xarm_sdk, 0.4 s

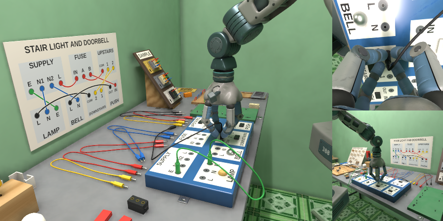R 366 -212 75, 0 1 -100, 9 -100 -1, 15, tips 0 -13 158, 20 0 157, 0 21 157, -21 0 157. Base. Camera 651 449 396, -16 -93 -33, -98 18 -5
arm.set_servo_cartesian([366.4, -211.9, 74.8, -179.6, 0.1, 5.4])
arm.set_gripper_position(80)
arm.move_thumb(0.0, -13.4, 157.6)
arm.move_index(20.3, 0.0, 157.4)
arm.move_middle(0.0, 20.8, 157.3)
arm.move_ring(-20.7, 0.0, 157.4)
base.move(0.0, 0.0, 0.0)

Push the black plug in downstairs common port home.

arm.set_servo_cartesian([366.8, -212.4, 74.8, -179.6, 0.1, 5.4])
arm.set_gripper_position(2)
arm.move_thumb(0.0, 8.5, 144.8)
arm.move_index(-11.7, 0.0, 138.4)
arm.move_middle(0.0, -11.2, 138.4)
arm.move_ring(11.3, 0.0, 138.4)
